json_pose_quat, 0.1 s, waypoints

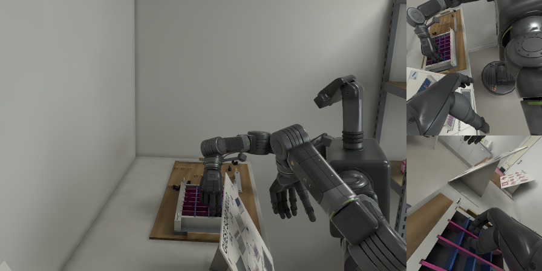R 454 84 61, -2 5 -100, -20 98 5, 13, tips 15 33 124, 23 61 125, 6 61 125, -10 41 62, -21 40 56. L 178 323 201, -39 16 -91, -42 84 33, 96, tips 15 12 123, 21 -106 124, 4 -106 125, -13 -107 122, -28 -104 102. Base. Camera 196 1338 659, 23 -94 -25, -97 -25 4
{"right": {"position": [0.454, 0.084, 0.061], "rotation": [0.007, 0.100, -0.995, -0.024], "gripper": 0.013, "thumb": [0.015, 0.033, 0.124], "index": [0.023, 0.061, 0.125], "middle": [0.006, 0.061, 0.125], "ring": [-0.010, 0.041, 0.062], "little": [-0.021, 0.040, 0.056]}, "left": {"position": [0.178, 0.323, 0.201], "rotation": [0.173, 0.247, -0.944, -0.131], "gripper": 0.096, "thumb": [0.015, 0.012, 0.123], "index": [0.021, -0.106, 0.124], "middle": [0.004, -0.106, 0.125], "ring": [-0.013, -0.107, 0.122], "little": [-0.028, -0.104, 0.102]}, "base": [0.000, 0.000, 0.000]}

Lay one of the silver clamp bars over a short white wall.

{"right": {"position": [0.453, 0.084, 0.111], "rotation": [0.004, 0.100, -0.995, -0.029], "gripper": 0.014, "thumb": [0.015, 0.032, 0.124], "ring": [-0.010, 0.041, 0.065], "little": [-0.021, 0.040, 0.058]}}
